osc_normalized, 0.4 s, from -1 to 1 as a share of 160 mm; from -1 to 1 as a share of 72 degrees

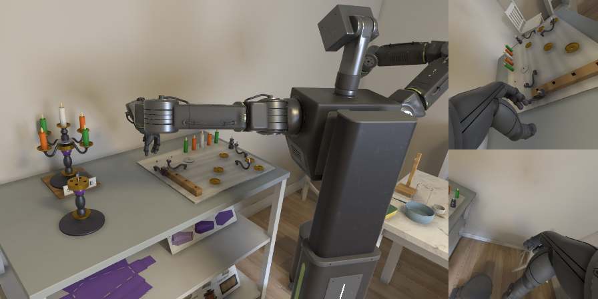R 482 -300 1184, 0 0 -100, 100 0 0, 81, tips 13 -10 103, 18 89 104, 3 90 105, -11 90 102, -24 88 86. L 421 532 957, -9 14 -99, -78 60 16, 34, tips 13 -16 104, 20 -62 105, 6 -63 105, -8 -33 56, -18 -32 50. Base. Camera -803 594 1543, 87 -25 -42, -24 -97 9

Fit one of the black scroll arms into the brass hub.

[0.000, 0.000, 0.000, 0.000, 0.000, 0.000, -1.00, 0.000, 0.000, 0.000, 0.000, 0.000, 0.000, 0.000, 0.000, 0.000, 0.000, 0.000, 0.000, 0.000, 0.000, 0.000, 0.256, -0.254, -0.109, 0.023, 0.012, -0.234, 0.15, 0.000, 0.000, 0.000, 0.000, 0.000, 0.000, 0.000, 0.000, 0.000, 0.000, 0.000, 0.000, 0.000, 0.000, 0.000, 0.000, 0.000, 0.000]
